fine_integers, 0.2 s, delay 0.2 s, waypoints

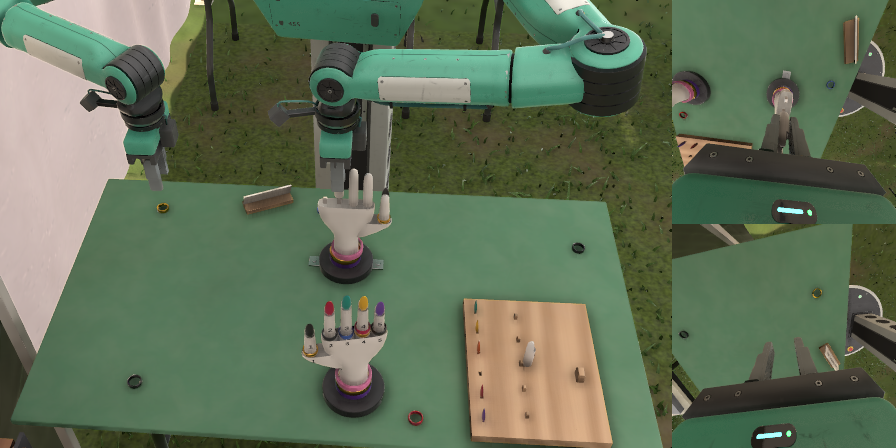R 434 -260 178, -1 1 -100, -100 -8 1, 31. L 428 50 206, 0 0 -100, -100 -8 0, 14. Base. Camera 1388 207 1094, -69 -12 -71, -16 99 -1
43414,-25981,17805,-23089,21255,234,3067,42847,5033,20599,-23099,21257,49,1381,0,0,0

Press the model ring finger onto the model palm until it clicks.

43395,-25946,17859,-23270,21125,188,3067,42821,5127,20227,-23100,21253,53,0,37,-52,-8
